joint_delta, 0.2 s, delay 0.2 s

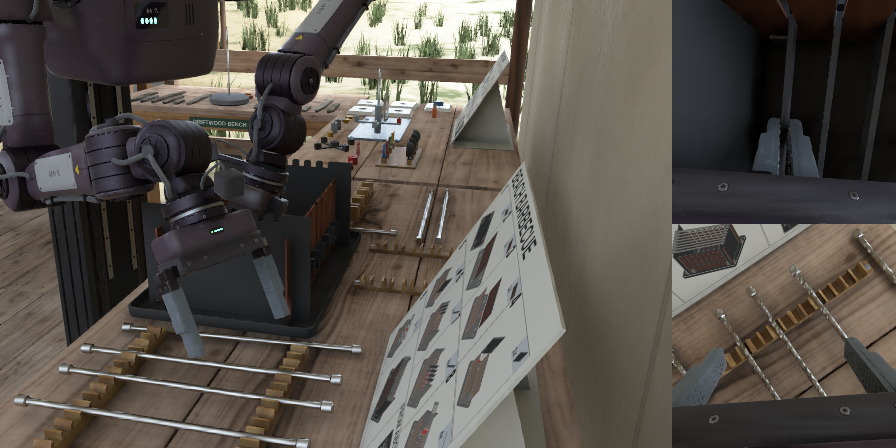R joints 3 4 10 106 -25 -79 23, 553 -285 102, 49 -6 -87, -12 -99 0, 110. L joints 94 4 -124 95 -38 8 -157, 369 -98 65, -13 -32 -94, -38 89 -25, 7. Torso joints 784. Base. Camera 1006 -745 457, -54 77 -34, 81 58 2

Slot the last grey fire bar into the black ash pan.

L502501501501499502501510 B500500500
